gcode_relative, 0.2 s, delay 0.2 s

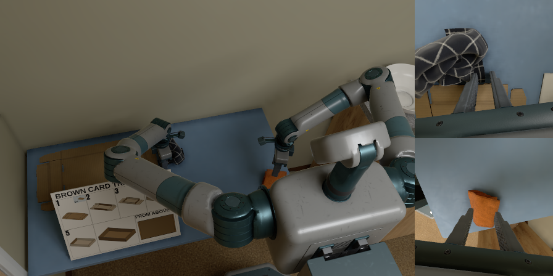R 453 -91 113, 0 0 -100, 93 -36 0, 46. L 628 345 19, 0 0 -100, -99 -15 0, 26. Base. Camera -306 437 1550, 55 -17 -82, -24 -97 4

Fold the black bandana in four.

T2 G91 G1 X0.5 Y-0.4 Z-2.8
